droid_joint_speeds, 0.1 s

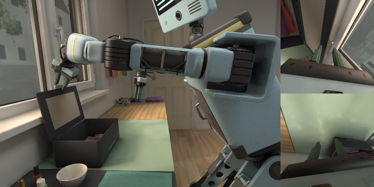R joints 129 66 -95 132 90 -81 41, 419 -253 227, 21 10 -97, -44 90 0, 46. L joints 126 5 -85 44 84 -62 -55, 756 10 340, 56 -31 -77, 81 -1 59, 35. Torso joints 411. Base. Camera 266 774 389, 13 -98 -14, -99 -12 -5

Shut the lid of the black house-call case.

[0.00, 0.00, 0.00, 0.00, 0.00, 0.00, 0.00, 0.58, -0.04, -0.08, 0.02, -0.18, 0.01, 0.03, -0.12, 0.68, 0.000, 0.000, 0.000, 0.00]
